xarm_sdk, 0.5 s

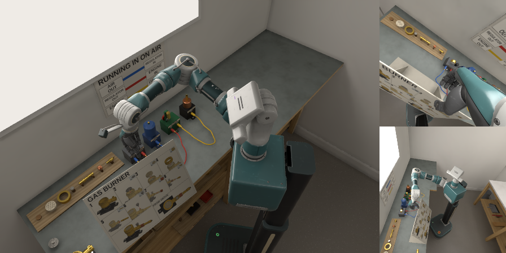R 488 -56 298, -37 31 -88, 68 -56 -48, 40, tips 15 19 124, 21 75 125, 4 74 125, -12 75 121, -27 77 109. Base. Camera 140 536 1227, 13 -63 -77, -98 -17 -3
arm.set_servo_cartesian([487.6, -55.7, 297.9, -151.1, -0.3, 50.4])
arm.set_gripper_position(357)
arm.move_thumb(14.9, 19.1, 124.5)
arm.move_index(21.3, 74.9, 125.5)
arm.move_middle(4.0, 73.9, 125.0)
arm.move_ring(-12.5, 75.2, 121.3)
arm.move_little(-27.2, 77.4, 108.8)
base.move(0.0, 0.0, 0.0)

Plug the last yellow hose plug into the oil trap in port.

arm.set_servo_cartesian([494.6, -5.7, 257.0, -150.9, -0.1, 51.0])
arm.set_gripper_position(356)
arm.move_thumb(15.1, 19.2, 124.5)
arm.move_index(21.2, 74.7, 124.8)
arm.move_middle(3.8, 73.5, 125.0)
arm.move_little(-27.1, 77.5, 108.8)
base.move(0.1, -0.1, 0.0)
